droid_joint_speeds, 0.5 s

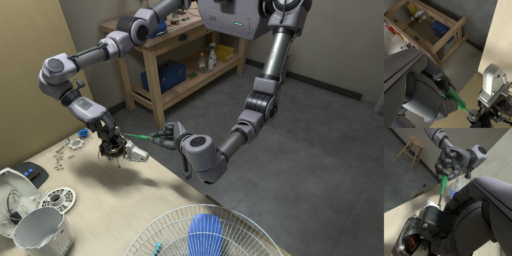R joints 71 -6 21 46 -101 -98, 630 -74 253, -5 19 -98, -32 93 19, 37, tips 17 13 125, 22 64 125, 5 66 125, -12 43 55, -28 40 51. L joints 30 8 60 -102 103 -19, 543 64 245, 43 -90 -11, 85 36 38, 1, tips 14 -35 124, 21 -58 126, 5 -43 120, -12 -43 56, -28 -41 50. Torso joints 512. Base. Camera 889 581 797, -54 -53 -65, -67 74 -4

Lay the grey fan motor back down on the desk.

[0.00, 0.00, 0.00, 0.00, 0.00, 0.00, 0.77, 0.000, 0.000, 0.000, 0.000, 0.000, 0.000, 0.000, 0.002, -0.001, 0.000, 0.000, 0.000, 0.000, 0.000, 0.000, 0.21, -0.07, -0.85, 0.60, 0.18, 0.57, 1.00, 0.000, 0.000, 0.000, 0.000, 0.000, 0.000, 0.000, 0.000, 0.000, 0.000, 0.000, 0.000, 0.000, 0.000, 0.000, 0.000, 0.000, 0.000, 0.000]
